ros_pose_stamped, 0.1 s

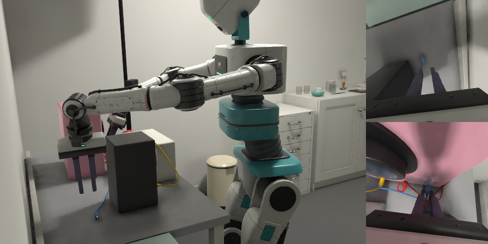R 622 -235 43, 40 11 -91, 27 -96 0, 16. L 620 303 96, 0 -17 -98, 98 19 -3, 26. Base. Camera 443 1314 520, -11 -97 -23, -99 12 -3
right_pose: {position: {x: 0.6218, y: -0.2354, z: 0.0432}, orientation: {x: -0.968, y: -0.133, z: -0.211, w: 0.029}}
right_gripper: {position: 0.0158}
left_pose: {position: {x: 0.6202, y: 0.3030, z: 0.0963}, orientation: {x: 0.632, y: 0.770, z: -0.067, w: 0.056}}
left_gripper: {position: 0.0258}
base: {forward: 0.0000, left: 0.0000, turn_left: 0.000}

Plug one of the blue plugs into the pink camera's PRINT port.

right_pose: {position: {x: 0.6273, y: -0.2338, z: 0.0431}, orientation: {x: -0.967, y: -0.133, z: -0.214, w: 0.029}}
right_gripper: {position: 0.0004}
left_pose: {position: {x: 0.6206, y: 0.3029, z: 0.0959}, orientation: {x: 0.632, y: 0.770, z: -0.067, w: 0.056}}
base: {forward: 0.0002, left: -0.0001, turn_left: 0.000}
